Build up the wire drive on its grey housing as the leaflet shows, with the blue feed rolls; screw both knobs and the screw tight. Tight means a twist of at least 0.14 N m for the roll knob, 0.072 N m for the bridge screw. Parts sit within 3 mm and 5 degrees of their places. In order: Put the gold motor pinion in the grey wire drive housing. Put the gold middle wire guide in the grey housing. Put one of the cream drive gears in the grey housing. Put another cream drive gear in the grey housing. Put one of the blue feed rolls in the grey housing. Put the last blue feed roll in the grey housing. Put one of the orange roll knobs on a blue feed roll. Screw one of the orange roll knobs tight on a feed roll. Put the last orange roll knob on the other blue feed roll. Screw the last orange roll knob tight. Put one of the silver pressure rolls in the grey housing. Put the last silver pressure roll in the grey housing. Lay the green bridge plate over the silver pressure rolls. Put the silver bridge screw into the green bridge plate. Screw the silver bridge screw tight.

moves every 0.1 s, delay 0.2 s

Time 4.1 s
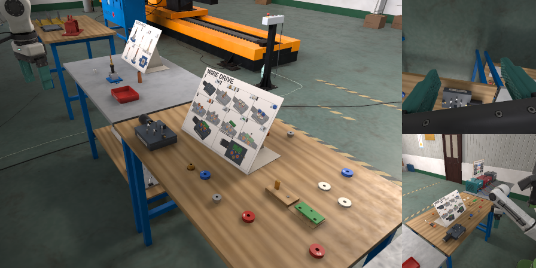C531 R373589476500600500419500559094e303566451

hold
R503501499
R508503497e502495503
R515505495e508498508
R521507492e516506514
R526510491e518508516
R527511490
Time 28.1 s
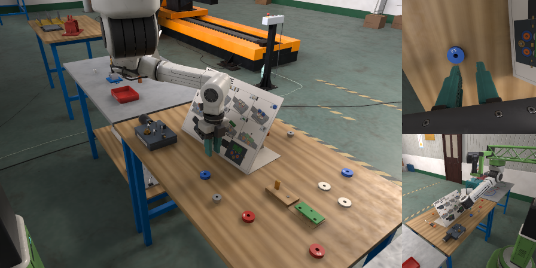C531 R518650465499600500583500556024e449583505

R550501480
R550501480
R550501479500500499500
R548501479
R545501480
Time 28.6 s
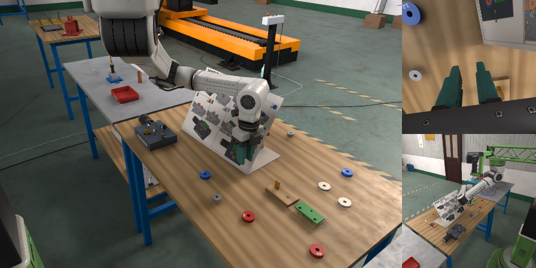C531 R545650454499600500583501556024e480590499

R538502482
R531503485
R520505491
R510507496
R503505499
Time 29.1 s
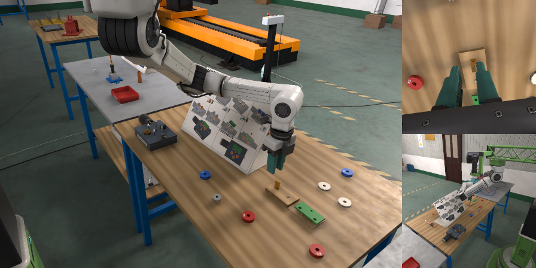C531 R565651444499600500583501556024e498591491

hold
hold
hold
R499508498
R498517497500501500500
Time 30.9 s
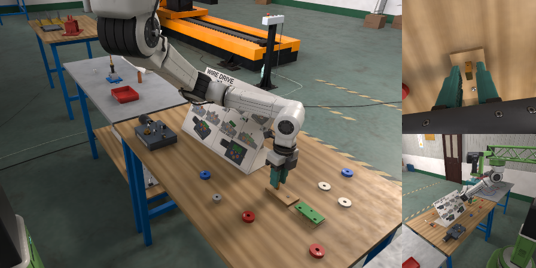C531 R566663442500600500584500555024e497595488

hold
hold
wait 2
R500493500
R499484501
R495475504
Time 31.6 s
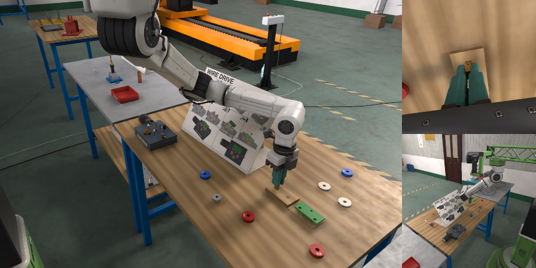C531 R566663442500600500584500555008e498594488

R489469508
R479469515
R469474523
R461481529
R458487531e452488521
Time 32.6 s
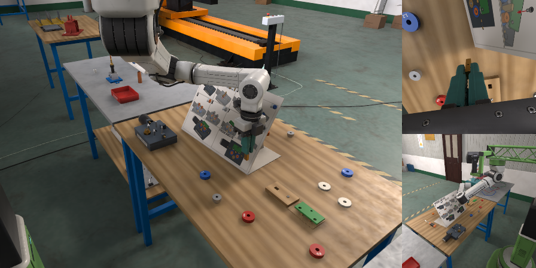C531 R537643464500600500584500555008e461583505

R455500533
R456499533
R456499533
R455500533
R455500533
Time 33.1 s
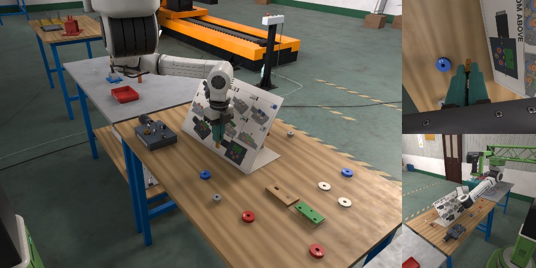C531 R513643483500600500584500555008e431574504

R455500532
R456499532
R456499533
R456500533
R455500533
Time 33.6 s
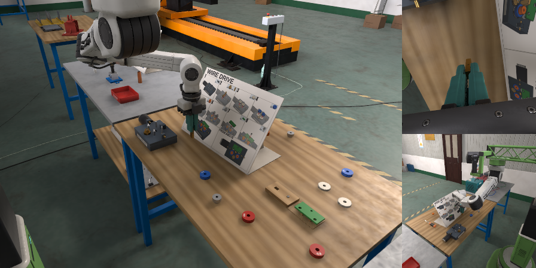C531 R489643500500600500584500555008e407563495

R456500533
R457500532
R459501530
R464502526
R471503521
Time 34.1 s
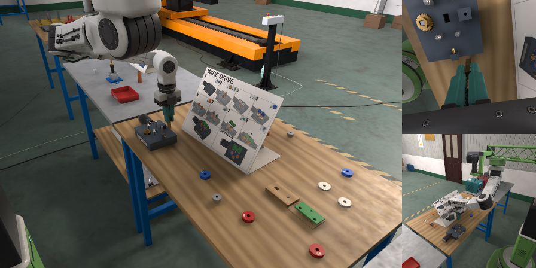C531 R466644518500600500584500555008e394556485

R480503515
R487504510
hold
hold
hold
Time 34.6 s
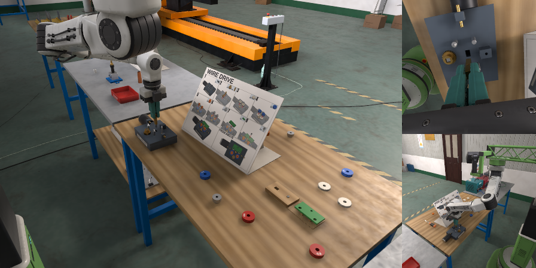C531 R454646527500600500584499555008e392556482

hold
R500507500
R500515500499500500500
R500518500
R500517500
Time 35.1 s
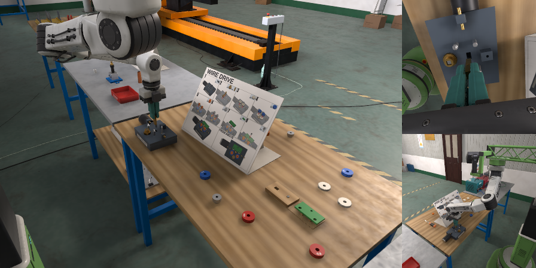C531 R454648527500600500584500555008e392558482

R500512499
R500506499
R499503500
R500503500
R500502500
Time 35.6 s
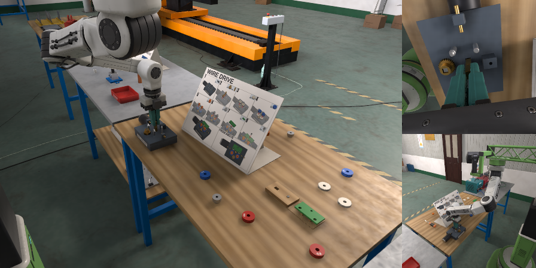C531 R454654527500600500584500555008e394562482

hold
hold
hold
R500502500
R500504500
R500504500
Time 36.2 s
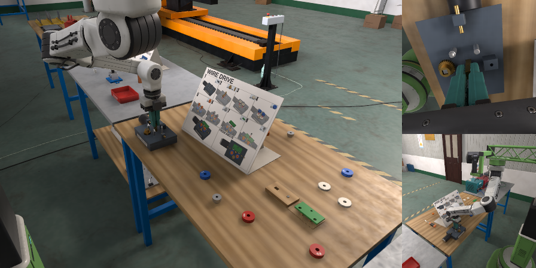C531 R454655527500600500584500555008e394562482

R500502500500500500514
R500501500500500500509
hold
hold
hold
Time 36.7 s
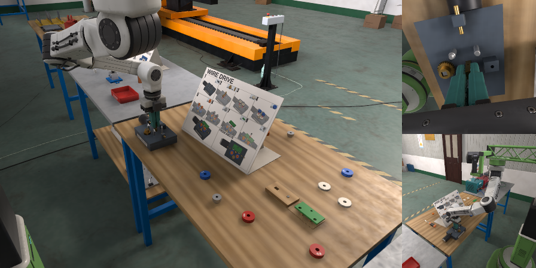C531 R454656527500600500584500555009e394563482

hold
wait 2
R500492499
R502485498500500500539
R510485494
R519490488
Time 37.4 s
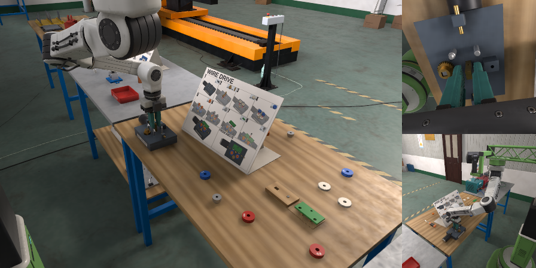C531 R454655527500600500584500555017e393561482

R530493479e508499510
R537495471500499500500e512502513
R541497466
R542499463
R542500461
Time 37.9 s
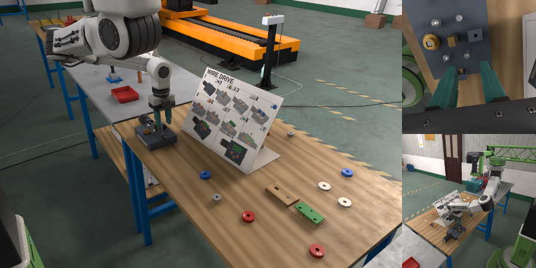C531 R468650517500600500583500556045e398562487

R542500460500499500500
R541499460
R541500460
R542500460
R542500461500499500500
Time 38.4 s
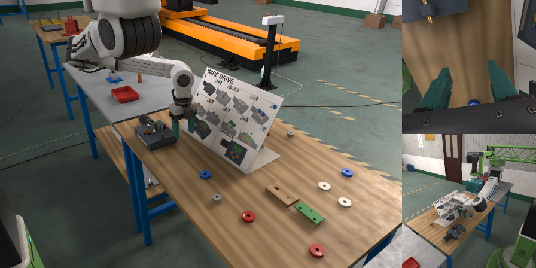C531 R490650495500600500583500556056e412572495

R542499462
R543499462
R544500463
R545500464
R546500466500499500500
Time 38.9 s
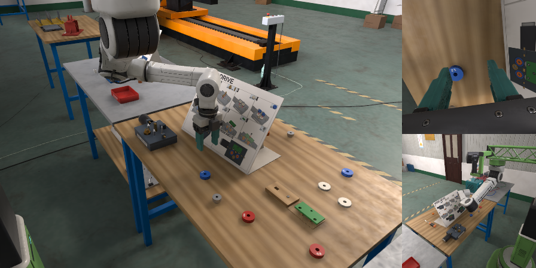C531 R513650474500600500582500557056e438585501

R547500467e557523492
R549500470
R550500472500499499500
R552501476
R553501479
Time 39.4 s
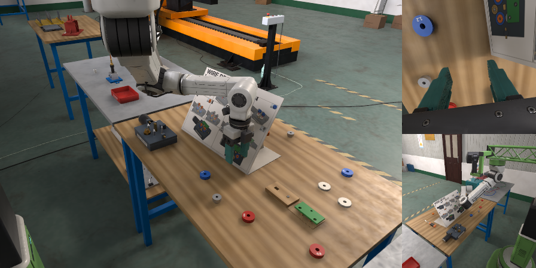C531 R538650457499600500581501558056e469595496

R555502482
R556502486
R557503491501499499500
R557503495
R557505499
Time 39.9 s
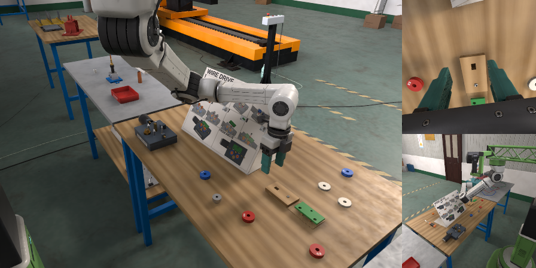C531 R567651446499600500581501559056e498595487

R558506502
R557508506e544481479
R553510508500499498500e541480477
R545513510
R534515509
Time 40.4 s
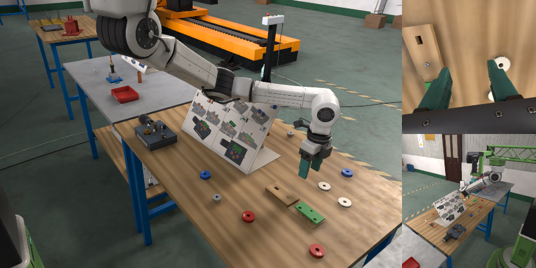C531 R597656446499600500580501560056e523586475

R520516507500500499500
R509513505
R503507504
hold
hold
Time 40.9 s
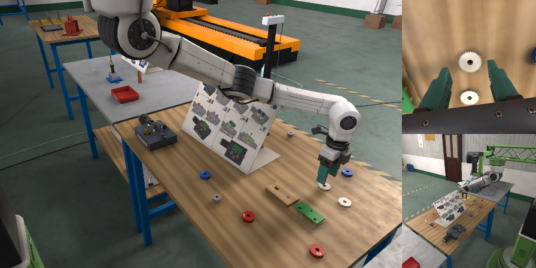C531 R609663448499600499580501561056e531584466

hold
R501504500
R501508499500501500500
R501510497500502500500
R500510497500503500500
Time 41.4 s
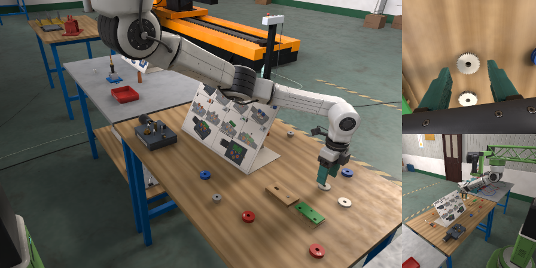C531 R609665448500600500580500560056e531584465

R500511499
R500512500
R500510499
R500506499
hold
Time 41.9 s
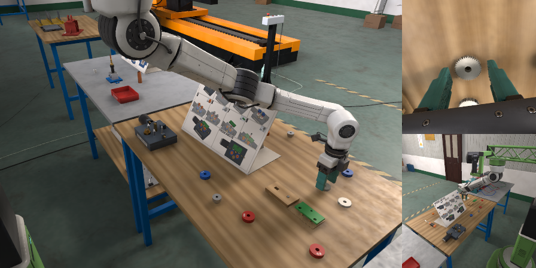C531 R609671447499600500582501558056e532586461

hold
R500499500500500500460
R500500500500500500460
R500500500500500500460
R500499500500500500460
R500499500500500500460
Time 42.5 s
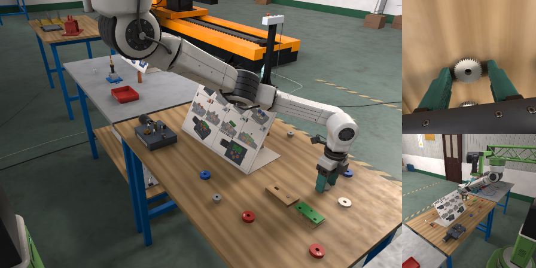C531 R609672447500600500581501558048e532586461

R500499500500500499490
R499500500500500499490
R499500500500500500490
hold
hold
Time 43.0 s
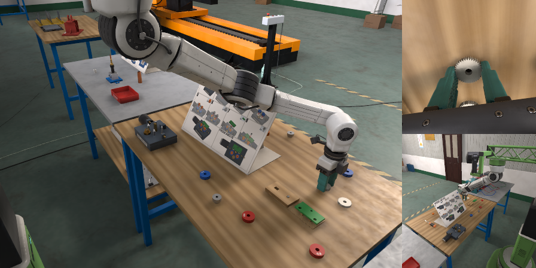C531 R609672447500600500581500558038e532586461

hold
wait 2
R499492500
R497484499500499500500
R489477497
R478474494
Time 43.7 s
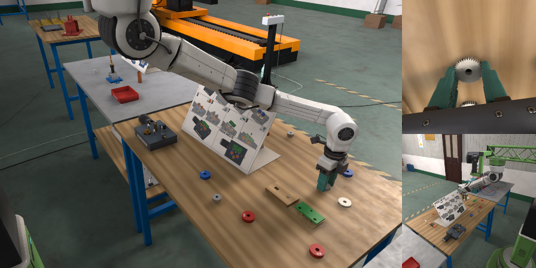C531 R609670447500600500581500558038e531586464

R465473491e472507531
R456475490500499501500
R449481491
R446485493
R445488496500499501500
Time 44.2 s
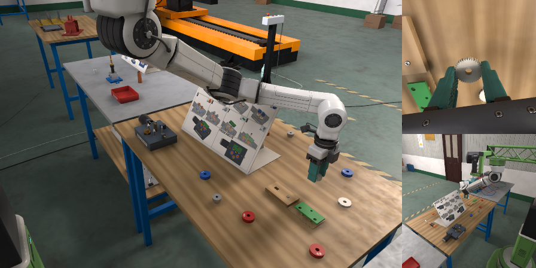C531 R593656444501600500580499559038e515591479

R445490499e458511520
R444492503
R444494508
R445495512
R446497515500499501500
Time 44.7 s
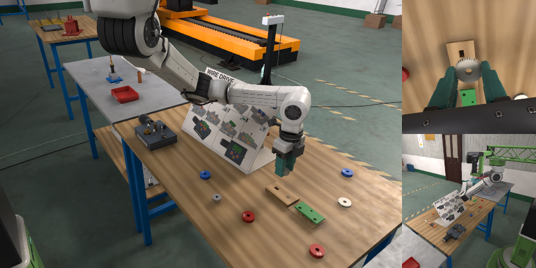C531 R564651444501600500580499560038e491597489

R447498519
R448498522
R450499525
R451500528499499501500
R452500530
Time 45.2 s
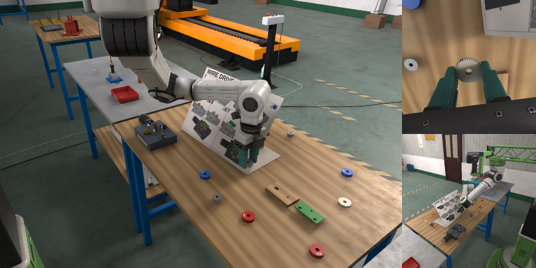C531 R536649454501600500579499561038e461596496

R453500531
R455500533500500501500
R456500535500499501500
R457500535
R458500536
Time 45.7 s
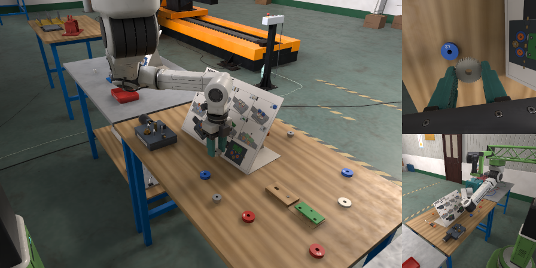C531 R514649469500600500579500562038e436587499

R458500537
R458500537500499500500
R459500537
R459500537500499500500
R458500536e471481482
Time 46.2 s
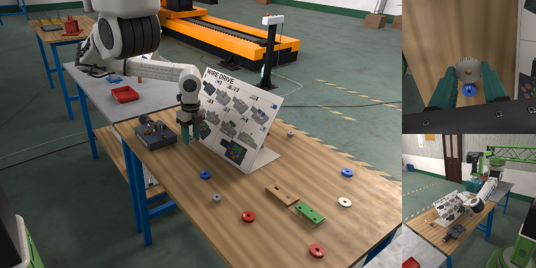C531 R489649491500600500578500563038e407569492

R457500535e474484481
R458501534500499500500
R459501531
R464502526
R470502520501499500500
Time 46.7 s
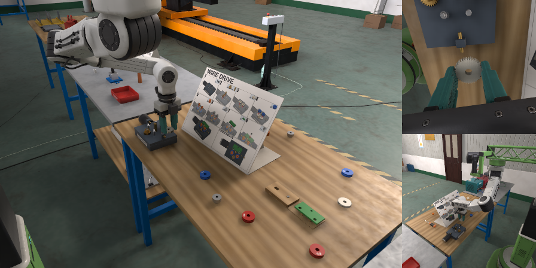C531 R467650510500600499577500564038e393560483

R479503513
R486503507
R493502503500500501500
hold
R500500500
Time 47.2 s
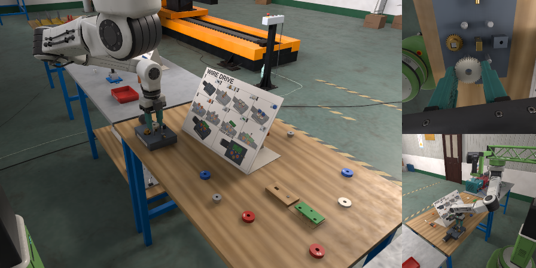C531 R454651518500600500576499565038e390559479

hold
R500501500
R500505500
R501509499
R501511499
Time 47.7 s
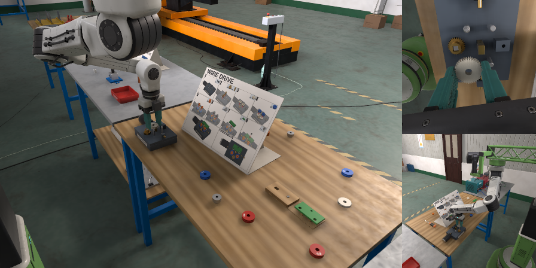C531 R454652518500600500576500565038e390559479

R500510500
R500507500
R500504500
R500503500
R500502500
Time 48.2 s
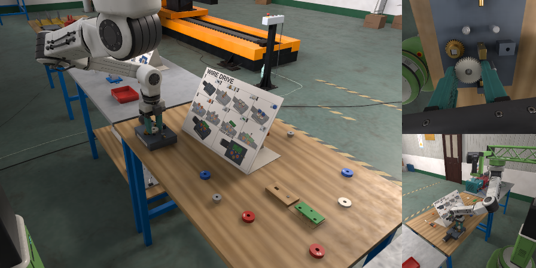C531 R454657518500600500576500565038e391562479

R500501500
hold
R500500500
hold
R500500500
R500503500
R500507500
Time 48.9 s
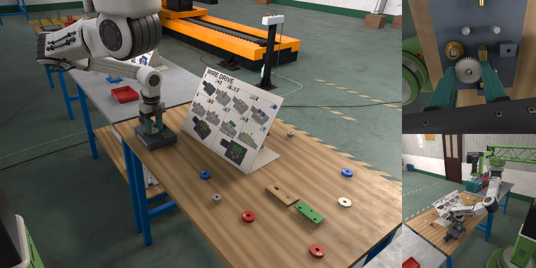C531 R454658518500600500576500565038e391563479

R500509500
R500508500
R500506500
R500503500500500500514
R500501500500500500505
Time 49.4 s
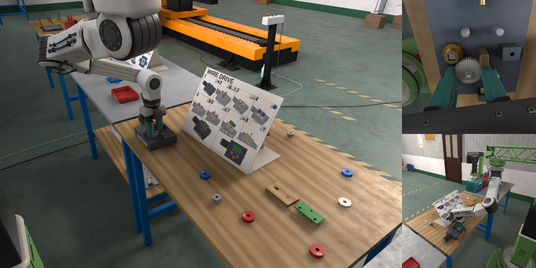C531 R454662518500600500576500565038e392565479

hold
hold
hold
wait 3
R500492500
R500484500500500500513
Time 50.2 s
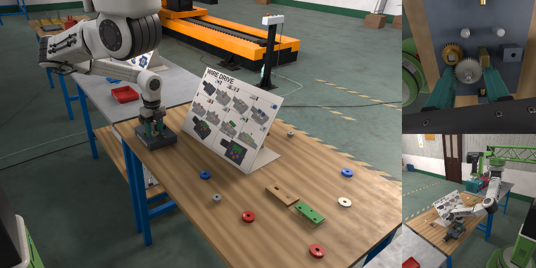C531 R454662518500600500576500565043e392565479

R501476499
R503473496
R510476489
R519482480
R530486473
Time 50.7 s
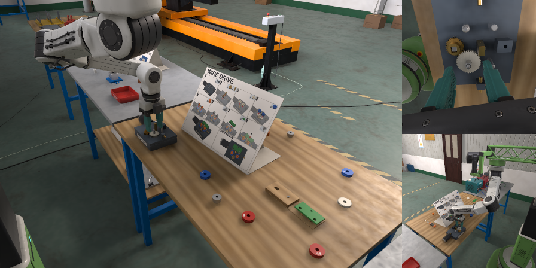C531 R455652517500600500576500565050e390559479

R536489467
R540492463500501500500
R542494463
R544495464
R545496466
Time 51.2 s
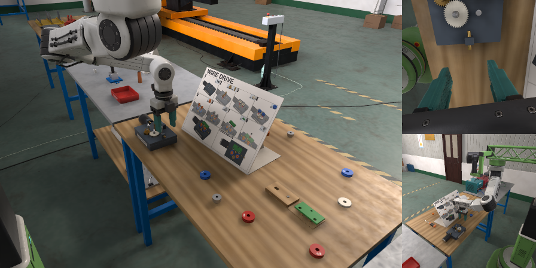C531 R473645500500600500577500564056e397562486

R546497467
R546498467
R547498469
R548499470500501499500
R549500472
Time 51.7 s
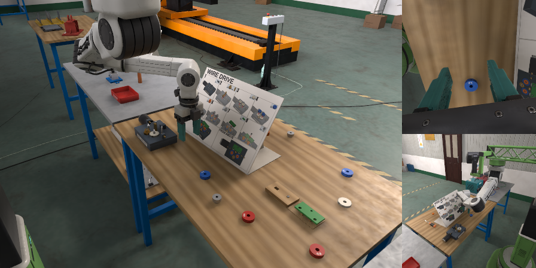C531 R497644482500600500577500564056e419575498

R550500473
R551499474
R551499475
R551500477
R552500479
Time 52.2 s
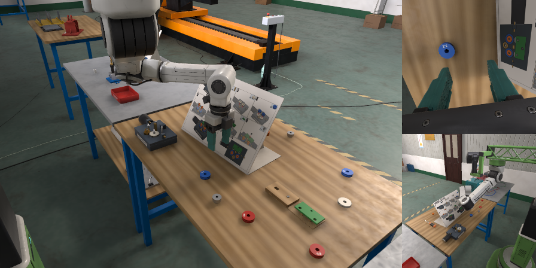C531 R520644469500600500577500563056e445585502

R553500480500501500500
R553500482
R554500483
R554500485
R554501487
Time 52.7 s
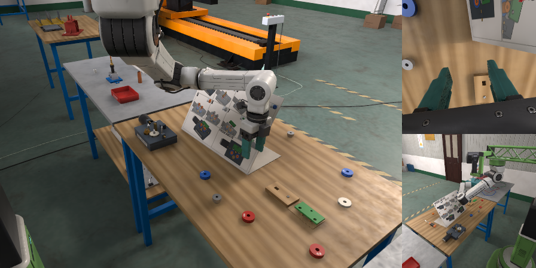C531 R551644456499600500578501563056e484590498

R552501489
R545501491500501498500
R537502494
R526503497
R517503499
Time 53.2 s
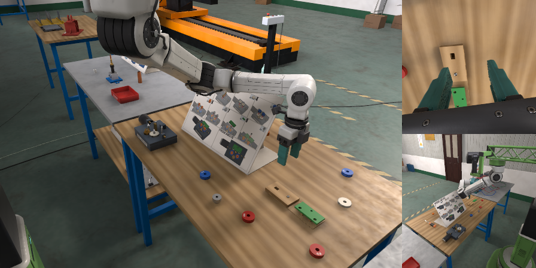C531 R575644449499600500578501562056e504588490

R508502501
hold
hold
hold
B501499500
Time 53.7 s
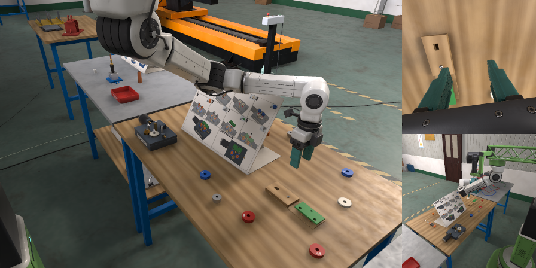C531 R584646448500600500578500562056e510587487

B504492500
B509480501
R501500498 B515468502
B520459502
B523453503
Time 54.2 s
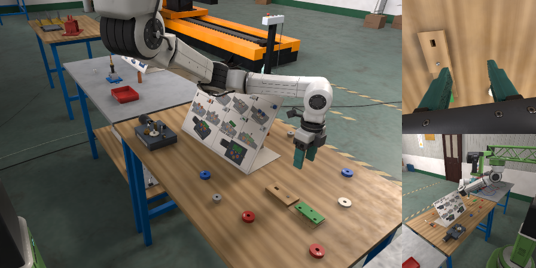C531 R589646445500600500578500562056e518587482

B524451503
B523453502
B519460502
B514471501
B508484500
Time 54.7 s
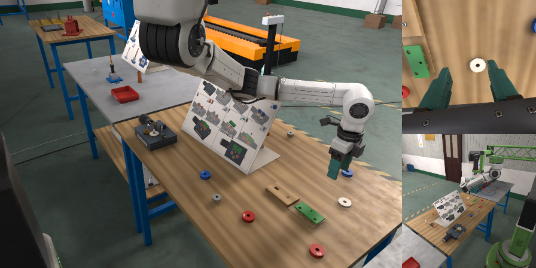C531 R613646432500600500578500563056e540587469

hold
hold
hold
hold
hold
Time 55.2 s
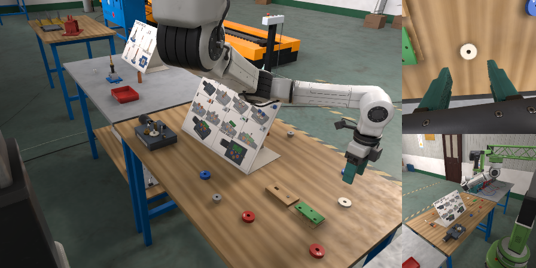C531 R618646429500600500578500563056e544587467

R500500500 B500500500
R501505499500501500500
R502511498
R501519498500502500500
R500526499500503500500
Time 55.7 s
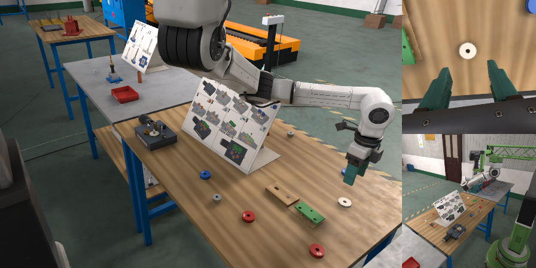C531 R619648429500600500578500562056e545588466

R500529500500503500500
R500527500500503500500
R500521499501503500500
R500513500
R500506500
